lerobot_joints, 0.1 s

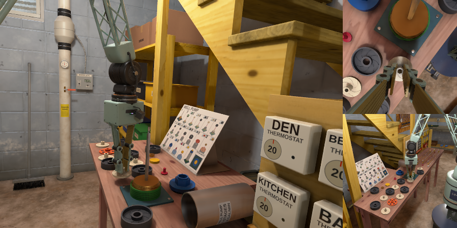R joints 60 23 134 1 22 92, 294 -449 64, 1 0 -100, -46 89 -1, 16. Torso joints 15. Camera -472 -287 386, 90 -41 -15, -40 -91 7
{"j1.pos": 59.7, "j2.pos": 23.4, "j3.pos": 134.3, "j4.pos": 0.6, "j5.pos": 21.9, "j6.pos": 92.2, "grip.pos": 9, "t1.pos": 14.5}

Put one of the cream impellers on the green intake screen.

{"j1.pos": 61.5, "j2.pos": 18.9, "j3.pos": 132.0, "j4.pos": 0.4, "j5.pos": 29.1, "j6.pos": 78.9, "grip.pos": 5, "t1.pos": 14.6}
